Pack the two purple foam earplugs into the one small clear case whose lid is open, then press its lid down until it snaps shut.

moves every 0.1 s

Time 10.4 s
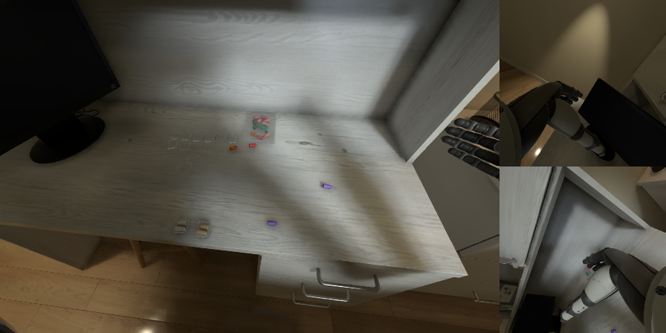C551 R573545300409489541534539585081t513490603i518589604m503590605r489590602l476588586e601589199 L406516312458545579586492551081t513510603i518411604m503411605r489410602l476412586e393469240

hold
Lm500501500
Li498500500m500516499r500509501l500502501
Li496500500m500537488r500536496l502520506
Li496500500m501547468r502554473l505545497
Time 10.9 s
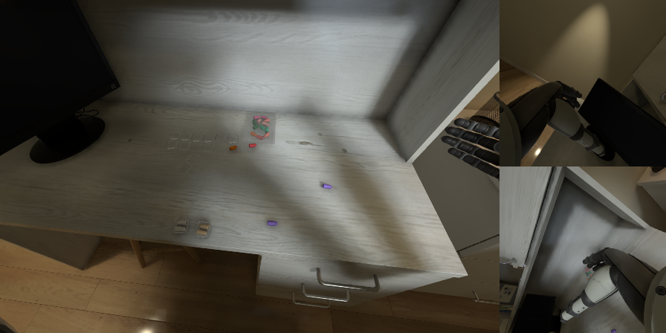C551 R573545300409489541534540585081t513490603i518589604m503590605r489590602l476588586e601589199 L406516312458545579586492551073t513510603i515411604m503439599r489435601l478425591e393469240

Li497500500m502535463r502543457l506551473
Lm501515473r502520462l503532461
Ll501510471
Lm500501495r500500495l501500488
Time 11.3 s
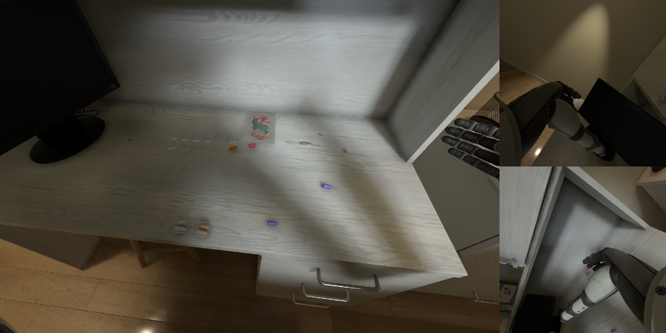C551 R573545300409489541534540585081t513490603i518589604m503590605r489590602l476588586e601589199 L406516312458545579586492551061t513511603i513411604m505463565r491467559l482468554e393469240

Lm500500497r500499496l501500495
L500501500r500500498l501500498
L500504500500500498500r500500498l500500498
L499509500499500494500r500500499e495504499
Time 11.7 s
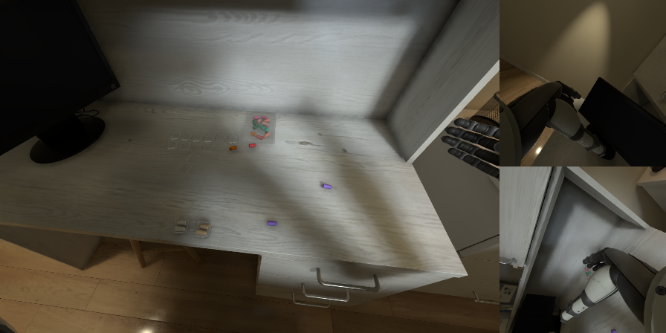C551 R573545300409489541534540585081t513490603i518589604m503590605r489590602l476588586e601589199 L406517312458546579586491551061t513511603i513411604m505463563r492467556l482468551e393470240

L499515500499500489500e493507497
L500521500499499485500e490510497
L503527500499499481500e488514497
L506531501498499477500e485517496
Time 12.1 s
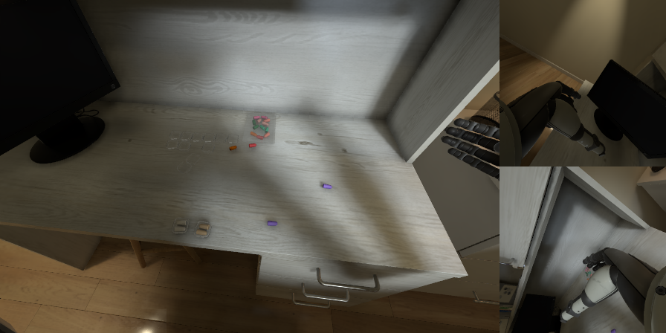C551 R574545300409489541534540585081t513490603i518589604m503590605r489590602l476588586e601589198 L407527312470555578580471552061t513511603i513411604m505463563r492467556l482468550e389473239

L509535500499499473500e483520496
L515538499499498469500e481523496
L522539499499497465500e481527497
L530538500498495461500e480531498
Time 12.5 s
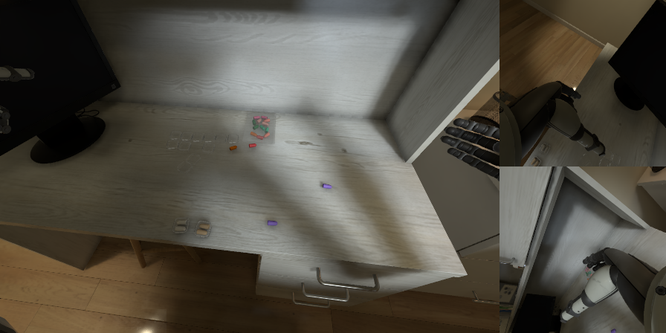C551 R574545300409489541534539585081t513490603i518589604m503590605r489590602l476588586e601589199 L414542312492564577561442554061t513511603i513411604m505463563r492467556l482468550e381483238

L538534501498494457500e480535499
L545528501499492454500e481539500
L551520502498491451500e482542501
L555511505496489449500e484545504
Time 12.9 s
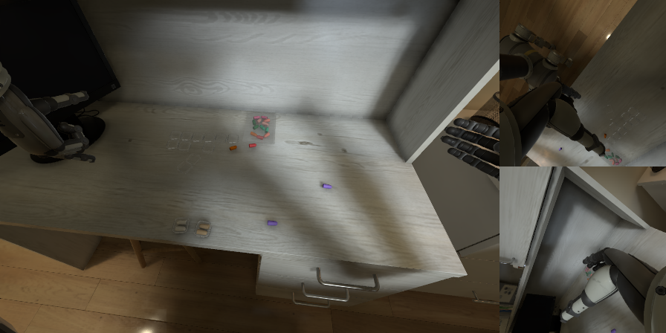C551 R573545300409489541534539585081t513490603i518589604m503590605r489590602l476588586e601589199 L434554313526559576506420560061t513511603i513411604m505463563r492467556l482468550e373499238

L557501508494487447500e486549507
L556491510492485446500e490550510
L552481513490484445500e495550512
L547475517487484445500e498551516
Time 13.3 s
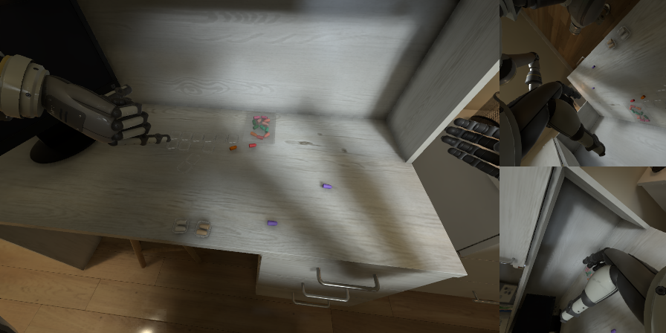C551 R573545300409489541534539585081t513490603i518589604m503590605r489590602l476588586e601590199 L460548318549534580431459559061t513511603i513411604m505463563r492467556l482468550e369520242

L540471521483483446500e503551520
L532472526479483447500e507550523
L526474528476483449500e511548525
L521482530472484452500e516547527
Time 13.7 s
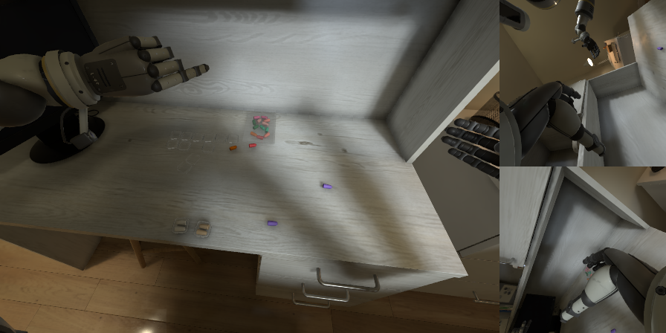C551 R573545300409489541534540585081t513490603i518589604m503590605r489590602l476588586e601589198 L473537329549523584416539538061t513511603i513411604m505463563r492467556l482468550e371541251

L520489531470486455500e520544529
L520499529467487459500e524541530
L523509528465488464500e528538531
L526518524464490469500e531533531
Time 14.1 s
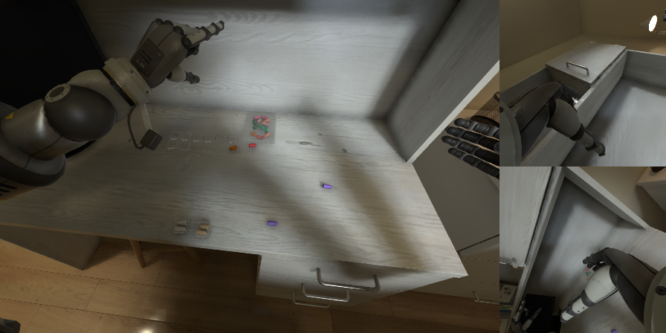C551 R573545300409489541534540585081t513490603i518589604m503590605r489590602l476588586e601589199 L482538341550536579452587491061t513511603i513411604m505463563r492467556l482468550e381558264

L531524518463492474500e532528530
L536530511463494479500e534524529
L539533503464495484500e535519528
L541535496466496488500e535515526
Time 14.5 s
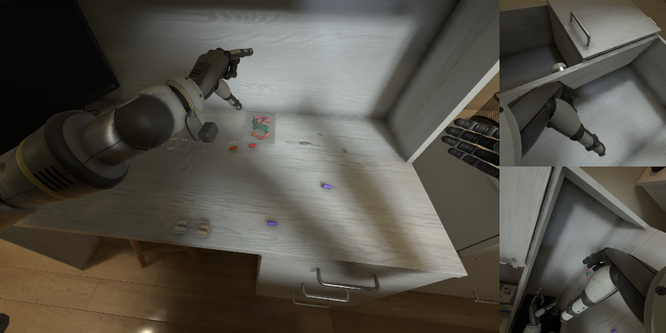C551 R573545300409489541534540585081t513490603i518589604m503590605r489590602l476588586e601589199 L498552344558557558481579441061t513511603i513411604m505463563r492467556l482468550e395568277

L541534490468497492500e534512525
L540532484470499496500e533509523
L537530479473500500500e532506520
L533527476476500503500e530503518
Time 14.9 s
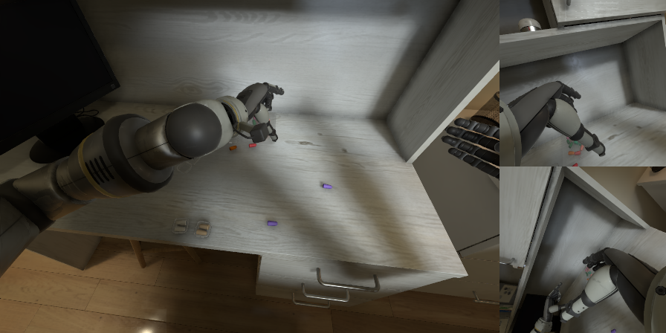C551 R573545300409489541534540585081t513490603i518589604m503590605r489590602l476588586e601589199 L515566336560574530485548413061t513511603i513411604m505463563r492467556l482468550e410573287

L528524475479500504500e527501516
L524521476482500505500e524501513
L519517478485501505500e522500511
L515513480488501505500e518499509
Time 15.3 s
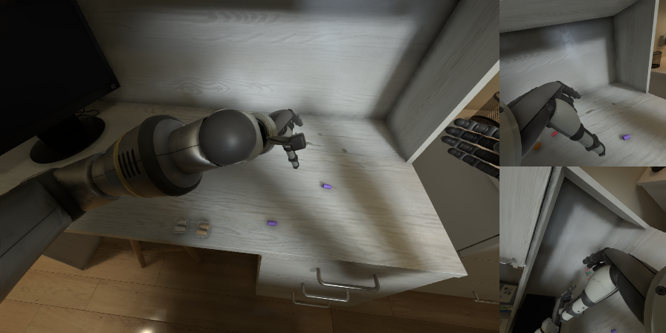C551 R573545300409489541534540585081t513490603i518589604m503590605r489590602l476588586e601589199 L525575326555583510482523404061t513511603i513411604m505463563r492467556l482468550e420573293

L511511483491501504500e514499507
L508508487493501504500e511499505
L505505492e508499504
L503502497498500501500e503499502
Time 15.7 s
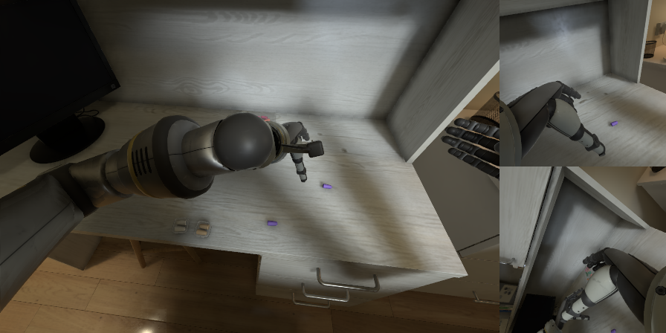C551 R573545300409489541534540585081t513490603i518589604m503590605r489590602l476588586e601589199 L528578320552586502481514403061t513511603i513411604m505463563r492467556l482468550e425573295

hold
L500499500
hold
hold
Le502505497
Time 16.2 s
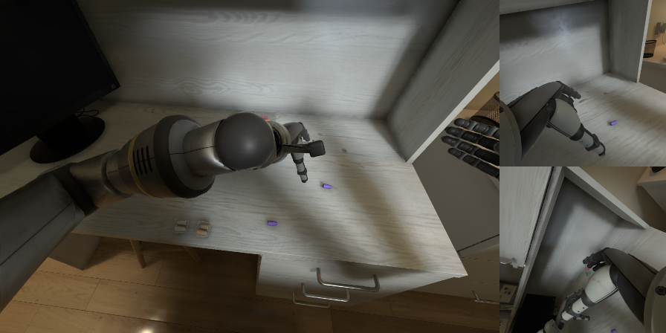C551 R573545300409489541534540585081t513490603i518589604m503590605r489590602l476588586e601589199 L528578320552586502481514403061t513511603i513411604m505463563r492467556l482468550e426573295

Le506515492
Le510522488
Le512523486
hold
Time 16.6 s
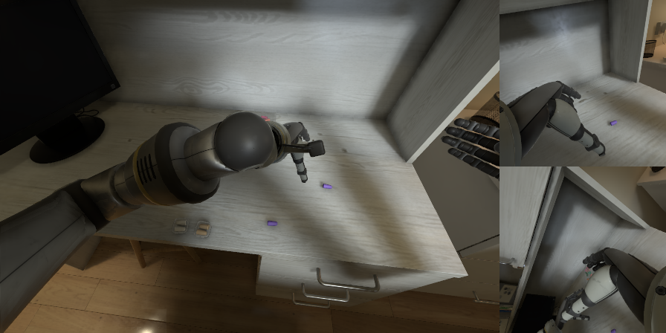C551 R573545300409489541534540585081t513490603i518589604m503590605r489590602l476588586e601589198 L528578320552586502481514403061t513511603i513411604m505463563r492467556l482468550e429580291

hold
hold
L501501500
L504505500t500497501i500503501
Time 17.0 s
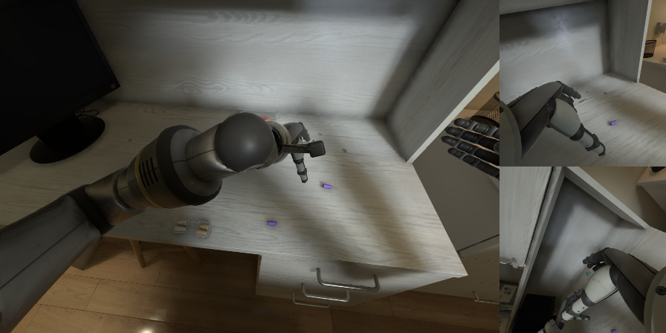C551 R573545300409489541534540585081t513490603i518589604m503590605r489590602l476588586e601589199 L528578320552586502481514403061t513511603i513411604m505463563r492467556l482468550e430581290

L509510500t500493501i500507501
L514516500t500490501i500509501
L517520500t500489500i500510500
L518522500t500489500i500510500
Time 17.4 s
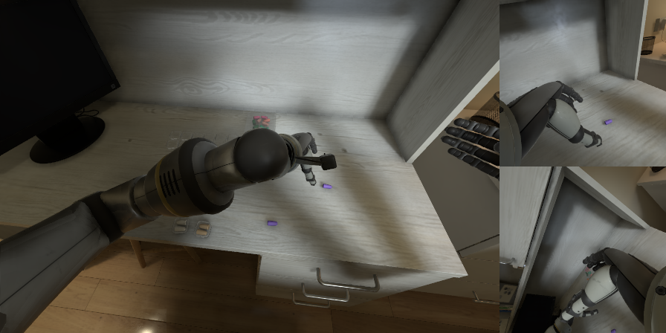C551 R573545300409489541534540585081t513490603i518589604m503590605r489590602l476588586e601589199 L534586320552586502481514403043t513499604i513423605m505463563r492467556l482468550e434585289

L518522500t500489500i500510500
L518522500t500489500i500511500
L517522501t500489500i500511500
L517521502t500490500i500511500
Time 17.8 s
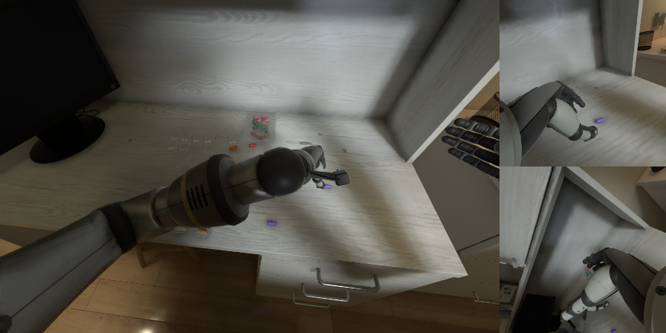C551 R573545300409489541534540585081t513490603i518589604m503590605r489590602l476588586e601589199 L542595321551586502481514403023t513485605i513436605m505463563r492467556l482468550e440589286

L517522502t500492500i500505500
L516522503t500498500i500504500
L515522504t500498500
L510517504t500494498i500508498m500500499r500499499l500499499e507501499
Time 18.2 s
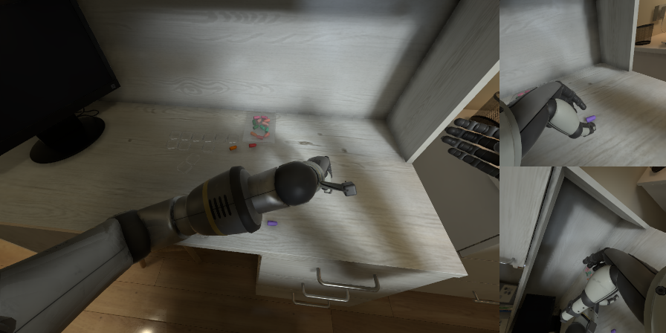C551 R573545300409489541534540585081t513490603i518589604m503590605r489590602l476588586e601589199 L548605322551586502481513403015t513480605i513442605m505463563r492467556l482468550e445592283

L506510504t500499500i500501500r500499500e503499501
L502504503501500500500t500496499i500504499e501499501
Lt501489497i501510497m500500498r500500498l500500499e501501500
Lt500499500i500501500m500500501r500501500l500500501
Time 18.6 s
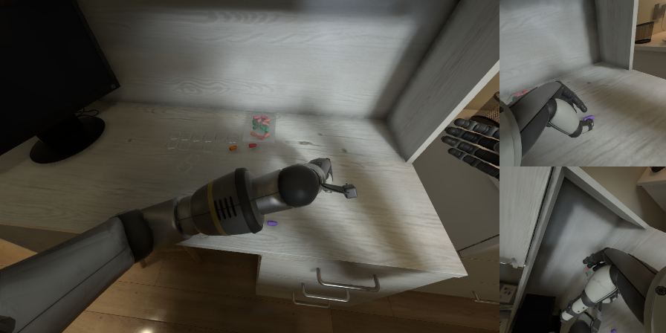C551 R574545300409489541534540585081t513490603i518589604m503590605r489590602l476588586e601589199 L549606323551586502481514403003t513472603i514450603m505463561r492466554l482467549e446591284

Lt499504501i499495501r500500501
L500500501500501500500i499492502r500500501
L500505503500506500500t500504501
L500510505500511501500
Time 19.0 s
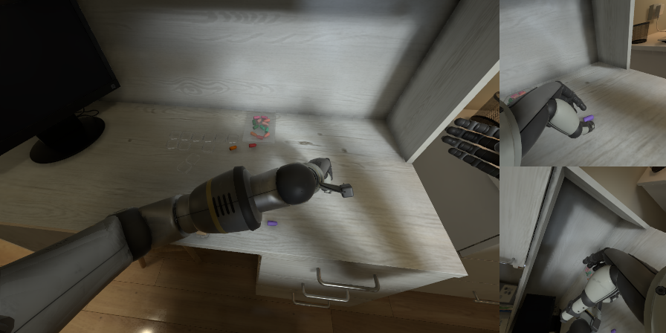C551 R573545300409489541534539585081t513490603i518589604m503590605r489590602l476588586e601589199 L549608324551586499475514404013t512478604i513443605m505463563r492466555l482467550e445591284

L501511507500513501500
L501509506500512500500
L500506504500508499500
hold
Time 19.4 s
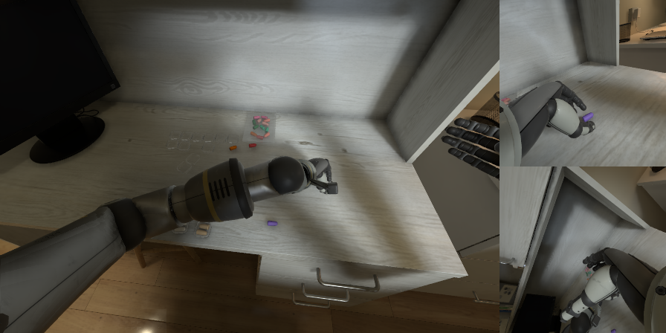C551 R573545300409489541534540585081t513490603i518589604m503590605r489590602l476588586e601589199 L550611326551586492461515409013t513479604i513442605m505463563r492466555l482467550e442588287

hold
hold
L502505504499501500500
L504511509499502500500
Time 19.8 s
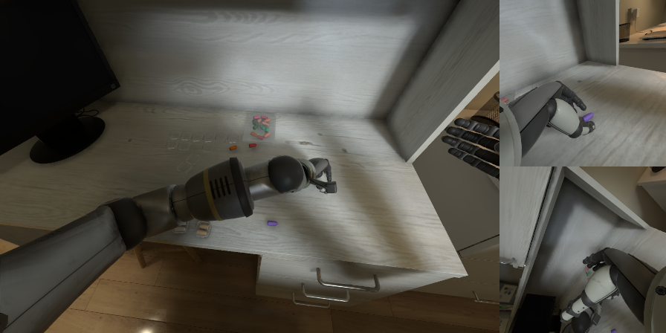C551 R573545300409489541534539585081t513490603i518589604m503590605r489590602l476588586e601589199 L550612327551586491461514409013t513479604i513442605m505463563r492466555l482467550e442588287

L506514511500503500500
L506513510
L504509508500501500500
L502505504
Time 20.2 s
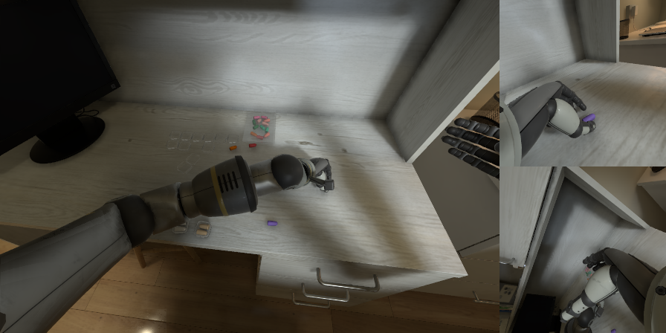C551 R573545300409489541534539585081t513490603i518589604m503590605r489590602l476588586e601589199 L552616331551586490458514410013t514479604i513442605m505463563r492466555l482467550e445587289

L501504502
Lt498500500
L500504500t497500500
hold
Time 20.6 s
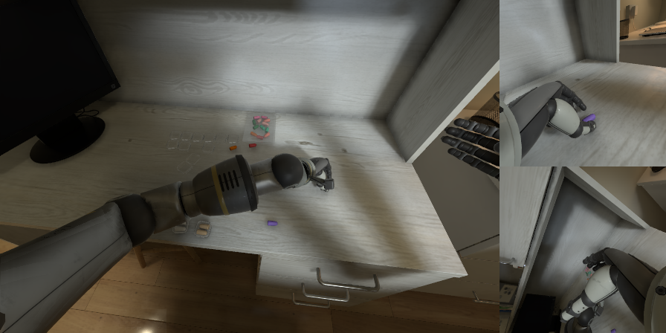C551 R574545300409489541534540585081t513490603i518589604m503590605r489590602l476588586e601589199 L553616331551585490458514410013t515479604i513442605m505463563r492466555l482467550e445587289

L500503499501499501500t497499500i500501500
L500501498500493501500t498496500i500504500
L500499496500486500500t498496500
L500499496501485500500t498496500i500504500e509513486
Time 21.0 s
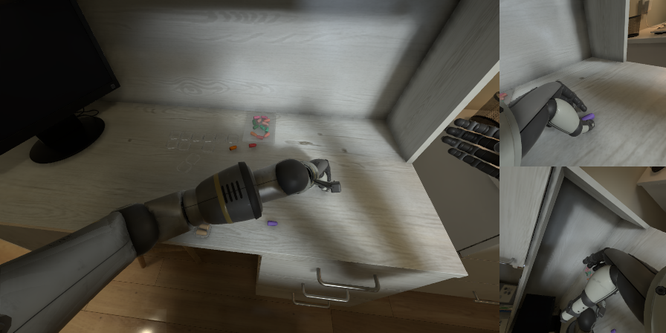C551 R573545300409489541534540585081t513490603i518589604m503590605r489590602l476588586e601589198 L552616330551586496470514406008t513475604i513446605m505463563r492466555l482467550e447590286

L499499497501487500500t499496500i500504500
L500500499500492500500t500496500i500504500
Lt500496500i500504500
L500501500t500496500i500504500
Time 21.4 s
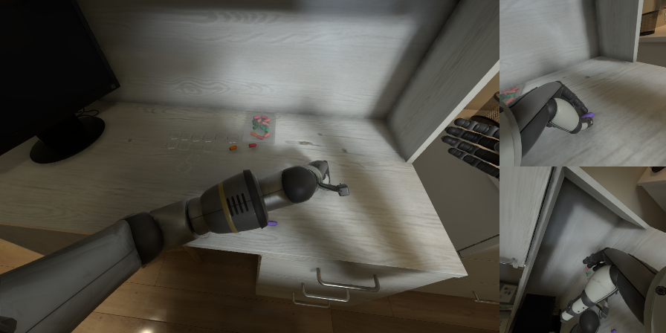C551 R573545300409489541534539585081t513490603i518589604m503590605r489590602l476588586e601589199 L552616330551586501479514403001t513471604i513450605m505463563r492466555l482467550e449592283

Lt500496500i501504500
Lt500496500i501505500
L500499500t500495500i501505500
L500496500t500495500i500506500
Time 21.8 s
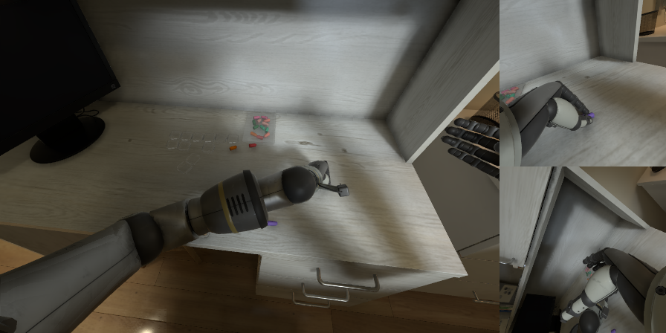C551 R573545300409489541534540585081t513490603i518589604m503590605r489590602l476588586e601589199 L552616330551586501479514403000t513468605i514453606m505463563r492466555l482467550e449592283

L500492500t500494500i501507499
L500489500t500493499i501508498
L500487500t501492499i501505499
L500488500t501493498i501506498m500500499r500500499l501500499
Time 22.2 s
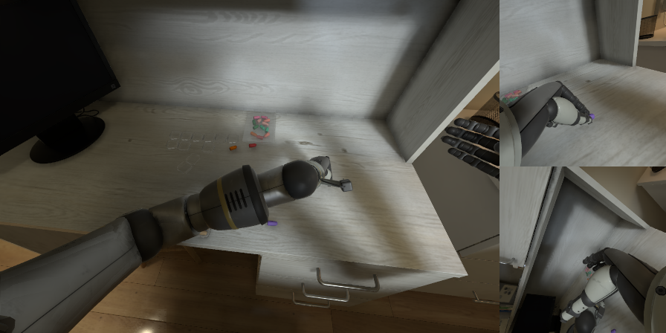C551 R573545300409489541534540585081t513490603i518589604m503590605r489590602l476588586e601589199 L552611330551586501479514403000t512467606i514455606m505463563r492466555l482467550e449592284

L500491500m500500498l501500498
L500495500t501493498i501508498r500500498
Lm500500498l500500499
hold
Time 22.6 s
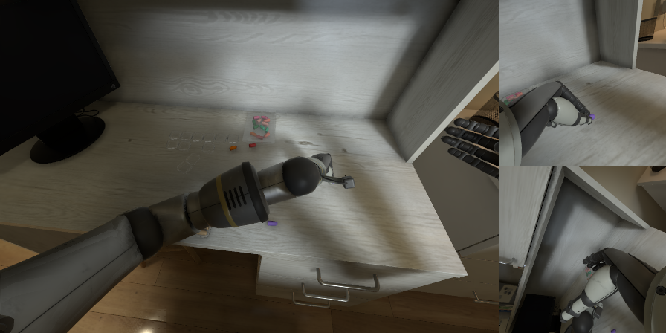C551 R573545300409489541534540585081t513490603i518589604m503590605r489590602l476588586e601589199 L552609330551586501479514403000t512468606i515457605m505463560r492466554l482467549e449591284

hold
hold
L493498501500501500500
L485496503501502501500
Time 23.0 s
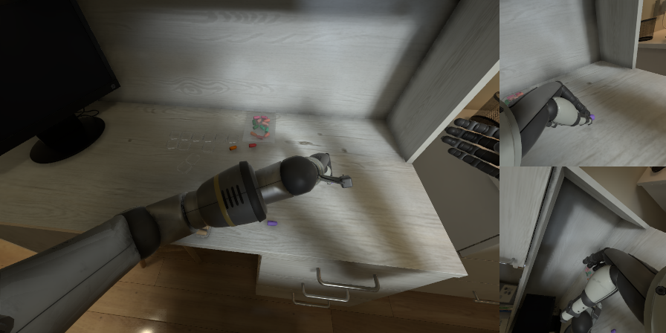C551 R573545300409489541534540585081t513490603i518589604m503590605r489590602l476588586e601589199 L550609330551586501478514404000t511468606i515458605m505463560r492466553l482467548e448591285

L470494506501503503500e471491507
L459493508501504504500e460487508
L452494509502505505500e454485505
L450496509502506505500e453483502
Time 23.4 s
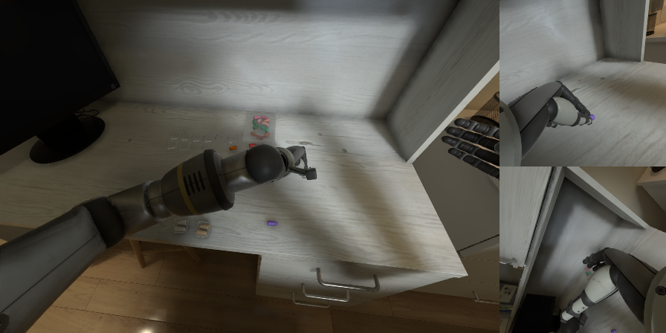C551 R574545300409489541534539585081t513490603i518589604m503590605r489590602l476588586e601589199 L533606333545589500471515406000t511468606i515458605m505463560r492466553l482467548e433586287

L450497509502506505500e453481499
L450498509502506505500e455480496
L450498509502505505500e456479494
L450498509502505504500
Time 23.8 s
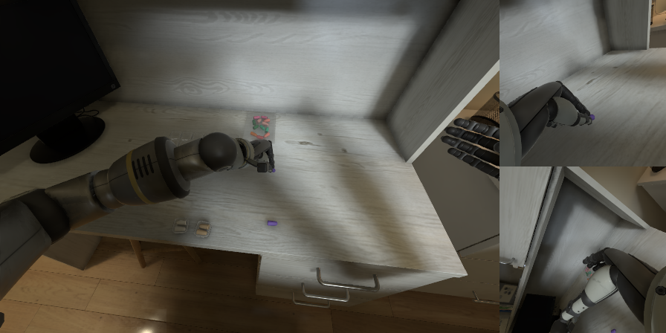C551 R573545300409489541534540585081t513490603i518589604m503590605r489590602l476588586e601589199 L511605337539592500462516409000t511468606i515458605m505463560r492466553l482467548e414578285

L450500509502506504500
L449500509502506505500
L449500509502505505500
L450500509503505504500
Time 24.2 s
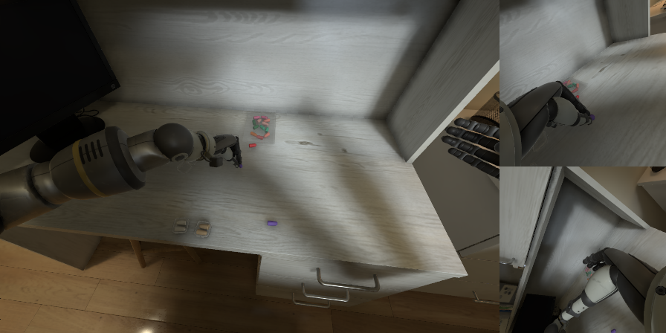C551 R573545300409489541534539585081t513490603i518589604m503590605r489590602l476588586e601589199 L489605341533594500454516413000t511468606i515458605m505463560r492466553l482467548e397568280

L450502509503505504500e470473485
L450503509503505504500
L450503509502506504500
L451504508502505504500
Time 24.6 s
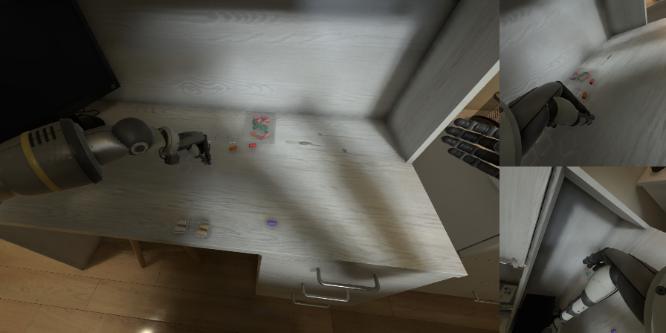C551 R573545300409489541534539585081t513490603i518589604m503590605r489590602l476588586e601589199 L467606344527596502446517418000t511468606i515458605m505463560r492466553l482467548e386557273

L456504508503504503500
L464506506502504503500
L476505505
L487503503501501501500
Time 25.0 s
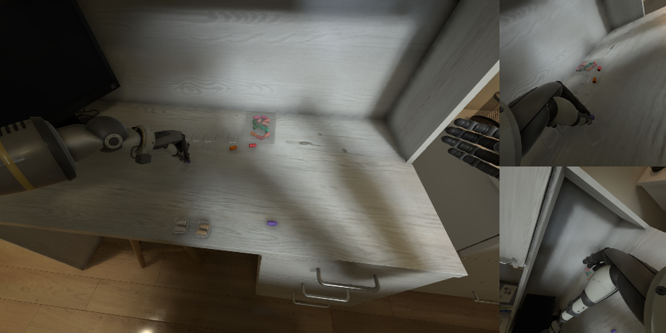C551 R573545300409489541534540585081t513490603i518589604m503590605r489590602l476588586e601589199 L454608347524597503442517420000t511468606i515458605m505463560r492466553l482467548e381552268

L495502501
hold
hold
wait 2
L500504500500501500500
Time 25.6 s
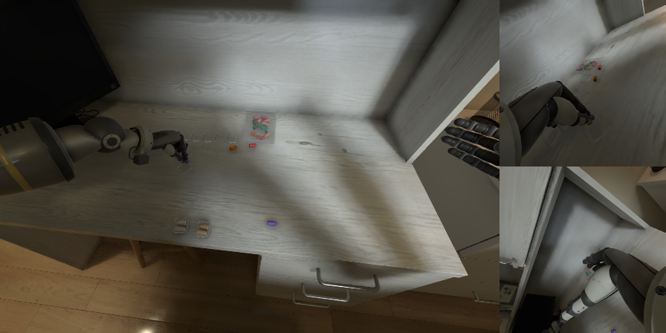C551 R573545300409489541534540585081t513490603i518589604m503590605r489590602l476588586e601589199 L453609347524597504442517420000t511468606i515458605m505463560r492466553l482467548e381552268

L499508500500502500500
L499511500500502500500
L499511500
L500508500500501500500
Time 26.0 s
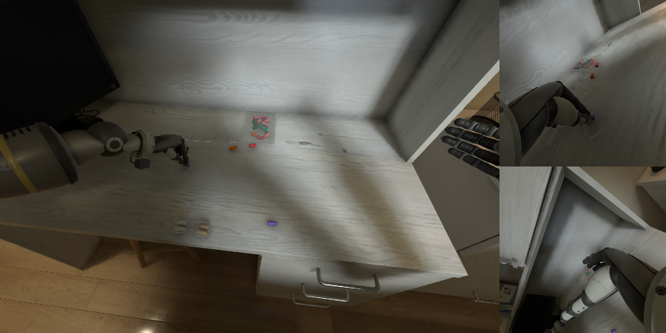C551 R573545300409489541534540585081t513490603i518589604m503590605r489590602l476588586e601589199 L452613347524597503440518422000t511468606i515458605m505463560r492466553l482467548e381553268

L500504500
L500502500
hold
hold
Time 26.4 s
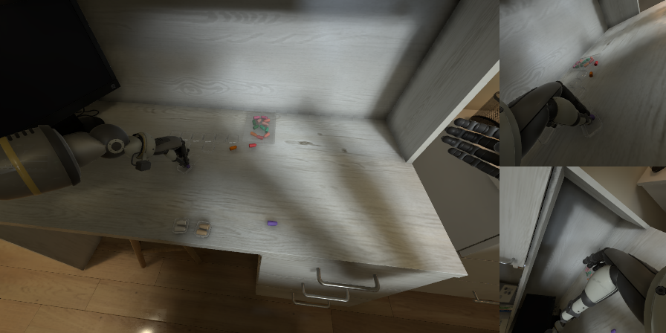C551 R573545300409489541534540585081t513490603i518589604m503590605r489590602l476588586e601589199 L452614347524597503440518422000t511468606i515458605m505463560r492466553l482467548e382554268

hold
L500498500t502493498i500503499
L500496500t502500499i499496500m500500501r500500501
L500492500t501508499i498487501m500500502r500500502l500500501
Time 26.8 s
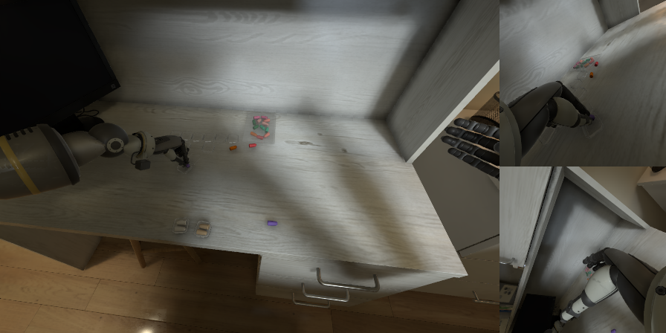C551 R573545300409489541534540585081t513490603i518589604m503590605r489590602l476588586e601589199 L452613347524597503440517422000t512469606i514457606m505463560r492466554l482467549e382554268

L500490499t502510499i498482501
L504489497499497499500t501510499i499487499
L509490492498495498500t500506499i499494499l500500501
L521491482497493496500i500499499
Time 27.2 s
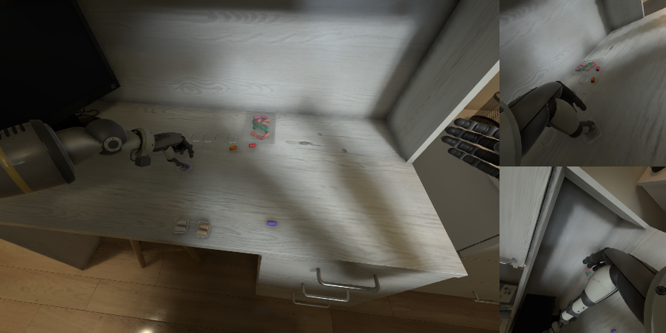C551 R573545300409489541534540585081t513490603i518589604m503590605r489590602l476588586e601589199 L455609344526597502444517419013t513479604i513442605m505463562r492466555l482467550e381552268

L531493472496491495500
L537495467496490495500
L538497466497490495500e504515497
L539498466497490495500e508519499
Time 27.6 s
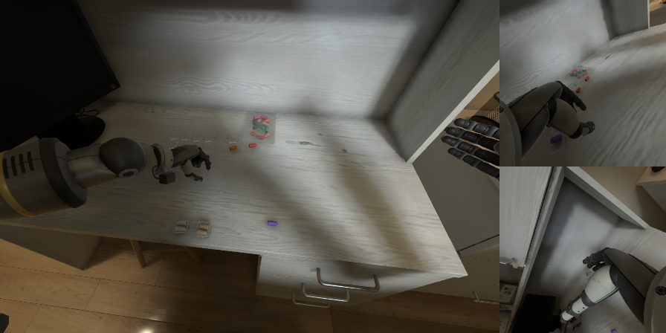C551 R573545300409489541534540585081t513490603i518589604m503590605r489590602l476588586e601589199 L471607330533595502457516411014t512479604i513442605m505463562r492466555l482467550e381556266

L539499466497490495500e511525500
L539499466497491495500
L538500466498491495500
L538500467498491495500
